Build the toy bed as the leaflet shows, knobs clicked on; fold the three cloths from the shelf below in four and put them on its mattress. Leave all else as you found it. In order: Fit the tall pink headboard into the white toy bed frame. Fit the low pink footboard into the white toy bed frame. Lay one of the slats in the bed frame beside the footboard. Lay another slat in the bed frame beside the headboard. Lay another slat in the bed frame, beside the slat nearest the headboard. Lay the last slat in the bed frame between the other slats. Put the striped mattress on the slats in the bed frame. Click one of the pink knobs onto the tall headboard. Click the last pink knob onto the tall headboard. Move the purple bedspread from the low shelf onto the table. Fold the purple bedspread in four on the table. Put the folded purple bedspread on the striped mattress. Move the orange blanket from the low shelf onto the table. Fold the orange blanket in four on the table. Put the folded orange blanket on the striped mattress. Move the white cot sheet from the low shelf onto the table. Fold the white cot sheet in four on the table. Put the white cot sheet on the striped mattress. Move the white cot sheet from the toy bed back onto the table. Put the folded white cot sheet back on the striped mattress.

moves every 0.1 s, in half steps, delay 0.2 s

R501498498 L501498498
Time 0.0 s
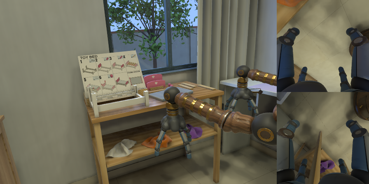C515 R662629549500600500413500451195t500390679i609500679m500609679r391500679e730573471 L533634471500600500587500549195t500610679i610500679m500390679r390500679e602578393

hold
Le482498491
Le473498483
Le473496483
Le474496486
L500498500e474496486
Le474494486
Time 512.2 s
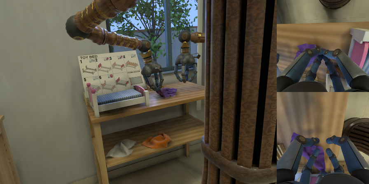C515 R571568566500600500457500410039t500470679i529500679m500529679r471500679e668507530 L521573547522597508459516410000t500509678i512502679m499490681r488498680e431477474

R454524490 L498500496503500495500
R467516493 L499498497503500495500
R477510495
R489506495
hold
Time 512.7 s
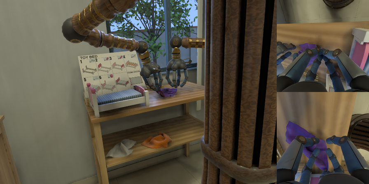C515 R558575565500600500457500410039t500470679i529500679m500529679r471500679e657510533 L520573547528596510460521411000t500509678i512502679m500490681r488498680e428480469

hold
hold
hold
hold
hold
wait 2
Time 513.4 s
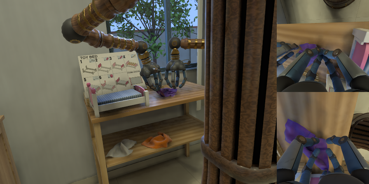C515 R556576564500600500457500410039t500470679i529500679m500529679r471500679e656511533 L521573547529595510461521411000t500509678i512502679m500490681r489498680e428480469

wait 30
R498500499500498500500
R497502498
R497506498500496500500
R495508497500494500500
R492510497500492500500
R490512496500490500500
R490514496500490500500
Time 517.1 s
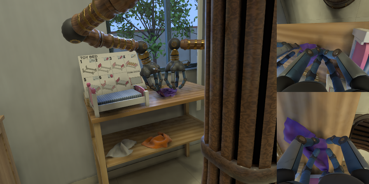C515 R555578564500600500460500408039t500470679i529500679m500529679r471500679e655511533 L521573547529595510461521411000t500509678i512502679m500490681r489498680e428480469

R492514497502492501500
R492514497502492501500
R492514497500490500500
R492516497500490500500
R492516497500492500500
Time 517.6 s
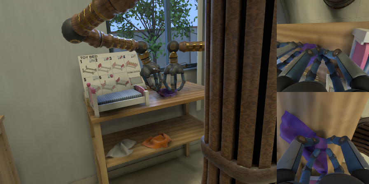C515 R553582564500600500468500405039t500470679i529500679m500529679r471500679e653511534 L521573547529595510461521411000t500509678i512502679m500490681r489498680e428480469

R495516497
R498514499
R501510498
R501508498
hold
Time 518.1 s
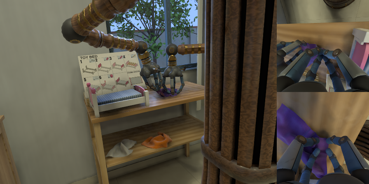C515 R551587564500600499474499403039t500470679i529500679m500529679r471500679e651512533 L521573547529595510461521411000t500509678i512502679m500490681r489498680e428480469

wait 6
R499500497
hold
R499502497
hold
R501502498
hold
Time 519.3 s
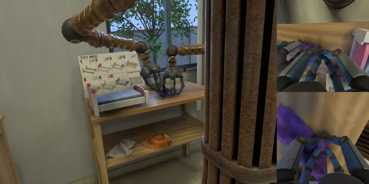C515 R551588564500600500474500404039t500471679i529500679m500529679r471500679e651513533 L521573547529595510461521411000t500509678i512502679m500490681r489498680e428480469

R499502497
R499502497
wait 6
Rt500504500i495500500m500496500r505500500
hold
R499504497t500504500i495500500m500495500r505500500
Rt500504500i495500500m500495500r505500500
Rt500503501i495500500m500495500r505500500
Rt500503501i495500500m500495500r505500500
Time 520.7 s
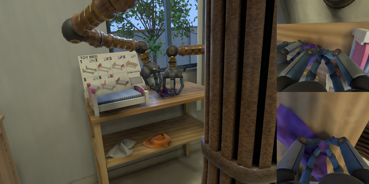C515 R551589564500600500474500404030t500476678i524500679m500525679r476500679e651513533 L521573547529595510461521411000t500509679i512502679m500490681r489498680e428480469

Rt500503501i495500500m500495500r505500500
Rt500504501i495500500m500495500r506500500
Rt500504501i494500500m500494500r506500500
R500506496t500504501i494500500m500494500r506500500
Rt500505500i494500499m500494499r506500499
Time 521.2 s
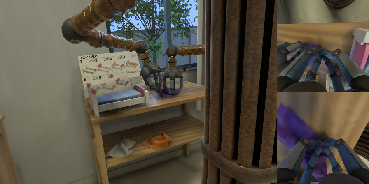C515 R551589564500600500474500404016t500483679i517500679m500518679r483500679e651513533 L521573547529595510461521411000t500509679i512502679m500490681r489498680e428480469

R500504496t500499500i493500499m500494499r506500499
Ri494500499m500494499r507500499
Ri493500500m500494499r508500500
Ri492500501m500492501r508500501
Ri491501499m500491500r508500499
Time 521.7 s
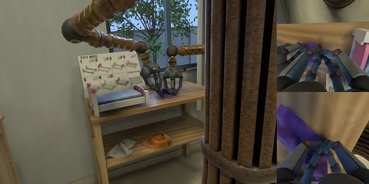C515 R551589564500600500474500404005t500487678i511500680m500512680r489500680e651513533 L521573547529595510461521411000t500509679i512502679m500490681r489498680e428480469

R501506498m500490498
R501506498t500510495i482502490m500484489r519502490
Rt500518490i471503482m500473480r530503481
Rt500523486i464503475m500465473r538503474
R501502498m501465475r537503475
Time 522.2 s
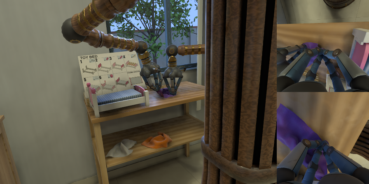C515 R551588564500600499474499403006t500483680i508497683m500509683r490497683e651513533 L521573546529595510461522411000t500509679i512502679m500490681r489498680e428480469

hold
R501504498t500520487
hold
Ri465502476
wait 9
R501502498
hold
hold
hold
R501500498
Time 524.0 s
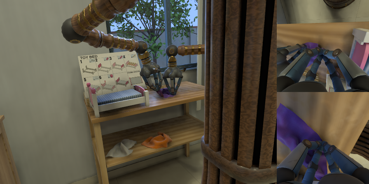C515 R551588564500600499474499403003t500486678i506498682m499509682r492497682e651513533 L521573547529595510461521411000t500509679i512502679m500490681r489498680e428480469

R501496498
R501490498
R501484498
R501480498
R501476498
R501476498
R499476497
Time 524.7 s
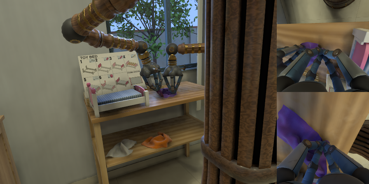C515 R551585564500600500474500404003t500486678i507498682m499509682r492498682e651512534 L521573547529595510461521411000t500509679i512502679m500490681r489498680e428480469

R499476497
R499476497i469502473m501466474r533502473
R498480499
R498484499t500517490i472502477m501470478r529502477
R501486498t500510494i481501486m500479486r520501486
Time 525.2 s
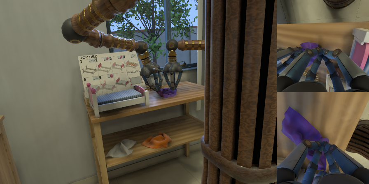C515 R551578564500600500474500403003t500487678i507498681m499509681r492498682e652510535 L521573547529595510461521411000t500509679i512502679m500490681r489498680e428480469

R501490498t500503498i490500494m499489493r510501493
R501494498t500500499i495499496m499493495r506500495
hold
Rr507500496
Rr507500496
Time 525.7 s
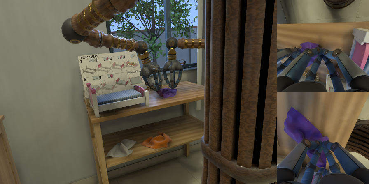C515 R551576564500600500474500403006t500485678i508499680m499511681r491498680e652509536 L521573547529595510461521411000t500509679i512502679m500490681r489498680e428480469

Rt500501501i499499499m500497499r502500499
hold
Rt500499500i506499499m500504498r495500498
Rt500494499i512499499m500511498r488500499
R501498498t500489499i517499499m500517500r484500499
Rt500485500i518500500m500518500r482500500
Rt500486500i517501500m500516500r484501500
Ri511501501m500509500
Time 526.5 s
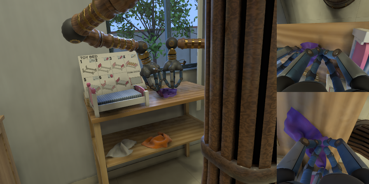C515 R551576564500600500474500404017t500481678i516498678m499517678r483498679e652509536 L521573547529595510461521411000t500509679i512502679m500490681r489498680e428480469

Rt500496501
Ri502501500
Ri500501500m501500500r500501500
R501498498
R504498498t500501500i499501500
R506498499
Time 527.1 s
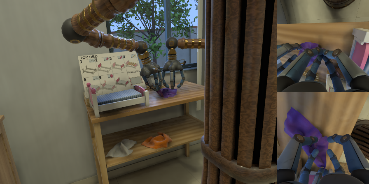C515 R551576564500600500474500404051t500464679i535499679m499535679r465499679e652509536 L521573547529595510461521411000t500509679i512502679m500490681r489498680e428480469

R507498497
R507498497
R506498499
R506498499
R506498499
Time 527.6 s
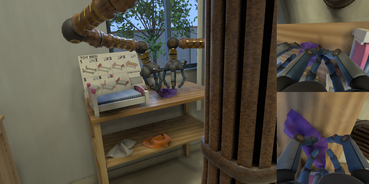C515 R553576564500600500474500404050t500465679i535500679m500535679r465499679e653509535 L521573547529595510461521411000t500509679i512502679m500490681r489498680e428480469

R507498497
hold
R504496498
R504496498
R504498498
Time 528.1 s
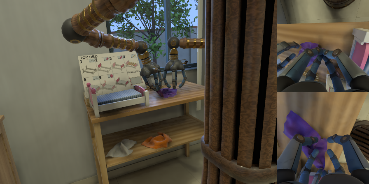C515 R554576564500600500474500403050t500465679i535500679m500535679r465499679e654509535 L521573547529595510461521411000t500509679i512502679m500490681r489498680e428480469

hold
R501498498
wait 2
R499500497500504500500t500502500i499500500m500498500r501501500 L499498497501500498500
R498500496500506500500t500503499i498500499m500497499r502501499
R497502493500510500500t500507497i491500497m500490496r509500497 L499498497502500497500
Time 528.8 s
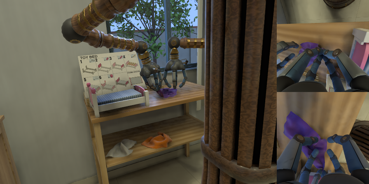C515 R555576564500600500474500404050t500465679i535500679m500535679r465499679e655509534 L521573547529595510461521411000t500509679i512502679m500490681r489498680e428480469

R497502493502514501500t500501500i499500500m500499500r501500500 L498498499500500496500
R495502492502518501500t500504499i495500498m500495498r505500498 L498498499502500494500
R495504492500522500500t500497502i503500502m500503502r498500502 L498496499504500493500
R494506491500522500500t500498501 L498496496504500493500
R494504491501522498500 L498496496502500494500
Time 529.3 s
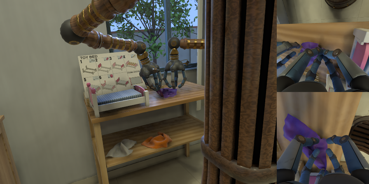C515 R554576563499600500463500407040t500470678i530500677m500530677r470500677e654511533 L520573547532594511461524411000t500509679i512502679m500490681r489498680e426482467

R494504491501522498500 L499498497502500494500
R494504491500522500500e490508496 L498498499502500494500
R495504492500524500500m500501500 L499496497503500492500
R495504492500524500500 L499496497503500492500
R495504490500522500500 L498498496503500495500
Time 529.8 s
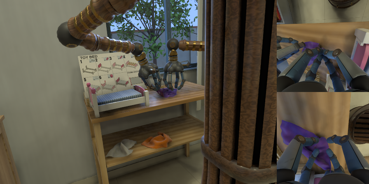C515 R552578561500600500444500417044t500468679i532500679m500532679r468500679e652515531 L520573546538592513463528411000t500509679i512502679m500490681r489498680e424484463

R496504491500522500500 L498496499503500495500
R495504492500522500500 L499496497503500492500
R495504492500522500500 L499498497503500492500
R495504492500518500500 L499498497502500494500
R495502492500514500500 L499498497502500497500
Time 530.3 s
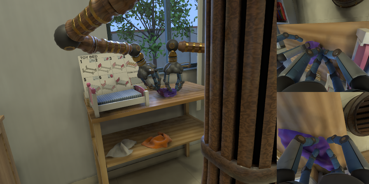C515 R551579559500600500428500430044t500468679i532500679m500532679r468500679e650519529 L520572546543589515464532412000t500509679i512502679m500490681r489498680e422487458

R497500493500512500500 L499498497502500497500
R499500494500508500500
R499500497500504500500
hold
hold
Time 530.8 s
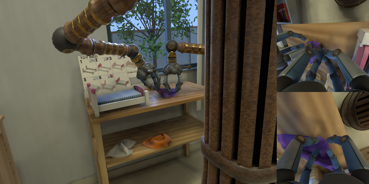C515 R550580558500600500418499442044t500468679i532500679m500532679r468500679e649522527 L520572546547587517466535413000t500509679i512502679m500490681r489498680e421490456

hold
hold
L501498498
L503498499
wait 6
R501500498
R501504498
R498508499
